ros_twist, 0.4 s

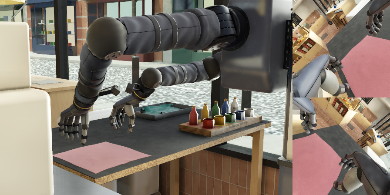R 481 198 85, 6 1 -100, 98 21 6, 48, tips 15 15 125, 21 78 125, 4 78 125, -13 79 122, -28 81 109. L 477 392 84, 6 0 -100, -98 17 -5, 48, tips 15 -15 124, 21 -78 125, 4 -78 125, -13 -79 122, -28 -81 109. Base. Camera -577 1109 430, 71 -69 -17, -70 -72 0

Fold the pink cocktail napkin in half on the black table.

right_twist: {linear: {x: 0.004, y: -0.003, z: -0.093}, angular: {x: 0.00, y: 0.00, z: 0.00}}
right_gripper: {position: 0.048}
right_thumb: {thumb_x: 0.000, thumb_y: 0.000, thumb_z: 0.000}
right_index: {index_x: 0.000, index_y: 0.000, index_z: 0.000}
right_middle: {middle_x: 0.000, middle_y: 0.000, middle_z: 0.000}
right_ring: {ring_x: 0.000, ring_y: 0.000, ring_z: 0.000}
right_little: {little_x: 0.000, little_y: 0.000, little_z: 0.000}
left_twist: {linear: {x: 0.002, y: -0.004, z: -0.094}, angular: {x: 0.00, y: 0.00, z: 0.00}}
left_gripper: {position: 0.048}
left_thumb: {thumb_x: 0.000, thumb_y: 0.000, thumb_z: 0.000}
left_index: {index_x: 0.000, index_y: 0.000, index_z: 0.000}
left_middle: {middle_x: 0.000, middle_y: 0.000, middle_z: 0.000}
left_ring: {ring_x: 0.000, ring_y: 0.000, ring_z: 0.000}
left_little: {little_x: 0.000, little_y: 0.000, little_z: 0.000}
cmd_vel: {linear: {x: 0.000, y: 0.000}, angular: {z: 0.000}}
